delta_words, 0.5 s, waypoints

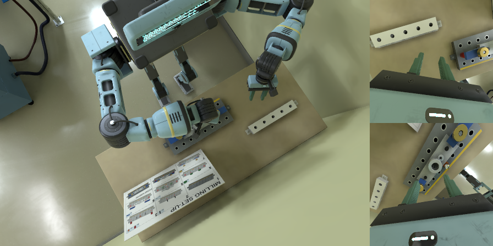R 60 1047 157, 0 100 0, -98 0 18, 60. L 300 1066 258, 1 91 -40, -100 0 -3, 39. Base. Camera 1199, -2 99 13, 100 2 0

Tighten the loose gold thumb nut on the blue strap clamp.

R left 33 down 1 near 21 ccw 15 L right 0 B500500500
